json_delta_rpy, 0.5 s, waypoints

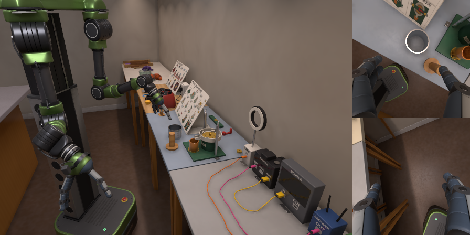R 459 -519 201, 36 -36 -86, -89 -42 -19, 126, tips 0 -75 146, 12 74 147, -12 74 147. L 457 218 183, 17 26 -95, 84 -54 0, 118, tips 0 68 145, 12 -67 146, -12 -67 147. Base. Camera 894 -939 745, -26 86 -43, 96 29 0

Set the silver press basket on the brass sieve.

{"right": {"position": {"x": 1.9, "y": 0.1, "z": -1.0}, "rotation": {"roll": 0.0, "pitch": 0.2, "yaw": 0.0}}, "left": {"position": {"x": 58.2, "y": 52.3, "z": -65.9}, "rotation": {"roll": 23.8, "pitch": -14.5, "yaw": -12.1}, "thumb": {"thumb_x": 0.0, "thumb_y": -0.6, "thumb_z": -0.1}, "index": {"index_x": 0.0, "index_y": -0.1, "index_z": -0.1}, "middle": {"middle_x": 0.0, "middle_y": -0.1, "middle_z": -0.5}}, "base": {"forward": -0.4, "left": 0.0, "turn_left": 0.0}}
